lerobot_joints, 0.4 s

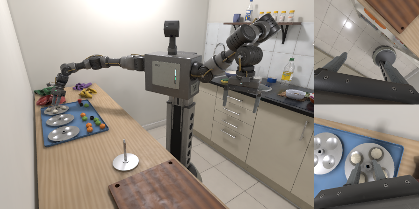R joints 90 75 -106 49 -50 24 -112, 517 -766 64, 50 5 -87, 10 -100 0, 35. L joints -8 133 8 106 -73 40 119, 388 527 320, 0 0 -100, 0 -100 0, 110. Torso joints 738. Base. Camera 1187 655 643, -76 -52 -39, -57 82 0
{"right_j1.pos": 90.2, "right_j2.pos": 75.1, "right_j3.pos": -106.1, "right_j4.pos": 49.2, "right_j5.pos": -49.7, "right_j6.pos": 23.8, "right_j7.pos": -112.0, "right_grip.pos": 32, "left_j1.pos": -7.9, "left_j2.pos": 133.4, "left_j3.pos": 8.2, "left_j4.pos": 106.3, "left_j5.pos": -73.0, "left_j6.pos": 40.1, "left_j7.pos": 118.9, "left_grip.pos": 100, "t1.pos": 737.9, "forward.pos": 0.0, "left.pos": 0.0, "turn_left.pos": 0.0}

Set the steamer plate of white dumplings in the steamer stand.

{"right_j1.pos": 86.8, "right_j2.pos": 74.6, "right_j3.pos": -105.8, "right_j4.pos": 48.8, "right_j5.pos": -46.6, "right_j6.pos": 24.6, "right_j7.pos": -110.7, "right_grip.pos": 32, "left_j1.pos": -8.0, "left_j2.pos": 133.5, "left_j3.pos": 8.3, "left_j4.pos": 106.3, "left_j5.pos": -73.0, "left_j6.pos": 40.1, "left_j7.pos": 119.0, "left_grip.pos": 100, "t1.pos": 737.9, "forward.pos": 0.0, "left.pos": 0.0, "turn_left.pos": 0.0}
